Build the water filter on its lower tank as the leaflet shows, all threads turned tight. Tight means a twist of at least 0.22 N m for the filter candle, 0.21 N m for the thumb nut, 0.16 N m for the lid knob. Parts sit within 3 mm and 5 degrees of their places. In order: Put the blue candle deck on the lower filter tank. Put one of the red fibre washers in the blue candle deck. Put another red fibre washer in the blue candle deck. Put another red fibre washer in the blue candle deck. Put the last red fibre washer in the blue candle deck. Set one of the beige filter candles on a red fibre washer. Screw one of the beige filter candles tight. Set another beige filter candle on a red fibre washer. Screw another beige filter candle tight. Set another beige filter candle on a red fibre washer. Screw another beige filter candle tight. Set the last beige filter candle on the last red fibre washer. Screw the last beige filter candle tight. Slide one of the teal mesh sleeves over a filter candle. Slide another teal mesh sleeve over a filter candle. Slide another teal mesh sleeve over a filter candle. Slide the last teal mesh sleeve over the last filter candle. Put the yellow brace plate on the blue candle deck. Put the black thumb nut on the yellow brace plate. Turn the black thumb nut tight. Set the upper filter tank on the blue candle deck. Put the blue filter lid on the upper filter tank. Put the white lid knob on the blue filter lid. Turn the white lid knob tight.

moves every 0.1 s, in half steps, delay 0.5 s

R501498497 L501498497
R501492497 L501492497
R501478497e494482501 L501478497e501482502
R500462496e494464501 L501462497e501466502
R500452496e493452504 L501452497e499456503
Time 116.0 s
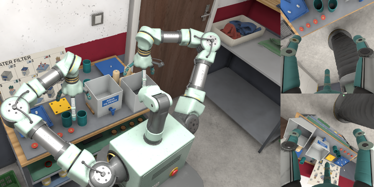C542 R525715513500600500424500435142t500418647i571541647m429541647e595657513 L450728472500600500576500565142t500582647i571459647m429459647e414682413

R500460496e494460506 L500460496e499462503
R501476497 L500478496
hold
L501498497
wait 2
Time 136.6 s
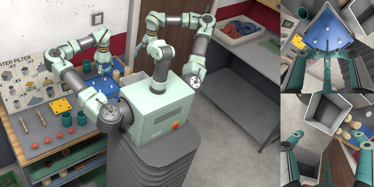C542 R538735590500600500442500582134t500425646i565537647m435537647e608668576 L475740548500600500594500533003t500509632i508496632m492495632e428685496

hold
hold
L504498510496500500500
L506502522492500502500
L508502533490500504500
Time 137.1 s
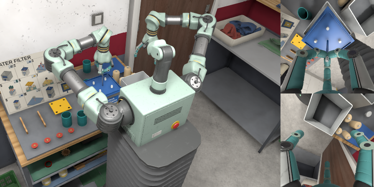C542 R539735590500600500442500582134t500425646i565537647m435537647e608668576 L475740548500600500594500533003t500509632i508496632m492495632e428685496

L508502533493500504500
L505504523495500503500
L503508512
L501508506
L500506504
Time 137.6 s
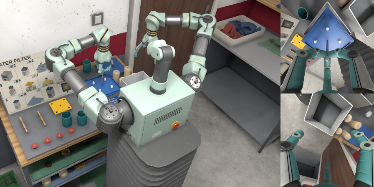C542 R539735590500600500442500582134t500425646i565537647m435537647e608668576 L475740549500600498594501533003t500509632i508496632m492495632e430685498

L499502503
L501500502503500501500
L500500496506500499500
L499500491509500499500
L497500488511500498500
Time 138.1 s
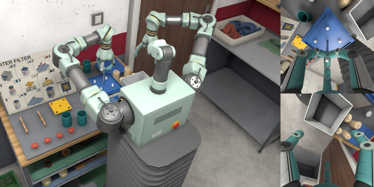C542 R539735590500600500442500582134t500425646i565537647m435537647e607668576 L476742556497600493594505533003t500509632i508496632m492495632e435685503

L499500487509500499500
L500504488506500499500
L499508491
L499508494
hold
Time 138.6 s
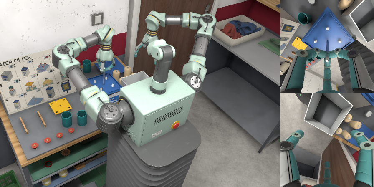C542 R539735590500600500442500582134t500425646i565537647m435537647e608668576 L477743556498600495594504533003t500509632i508496632m492495632e434686502

hold
hold
Lt500496498i494504496m506503496
Lt500499500i499500500m501500500
Lt500502500i501499500m499499500
